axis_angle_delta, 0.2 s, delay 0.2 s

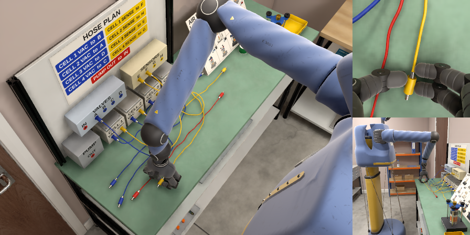R 554 89 2, 0 0 -100, -94 -35 0, 9, tips 0 -17 159, 15 14 160, -15 15 160. Base. Camera 115 464 1319, 39 -40 -83, -72 -70 0

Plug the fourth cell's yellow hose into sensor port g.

position: 0.0 0.0 -0.2; rotation: -0.11 -0.55 -0.83 0.1; gripper: 0.9; thumb: 0.0 -0.2 0.0; index: 0.0 -0.7 0.0; middle: 0.0 0.1 0.0
base: 0.0 0.0 0.0
